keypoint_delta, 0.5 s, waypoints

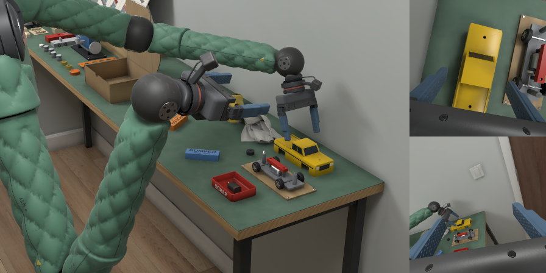R 76 493 1229, 77 20 61, 57 21 -79, 110. L 285 847 1804, 19 92 -33, -86 0 -51, 95. Base. Camera 935, 0 43 90, 100 0 0

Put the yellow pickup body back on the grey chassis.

R500500500500500500500500500 L507561490499500499498501499 B500500500
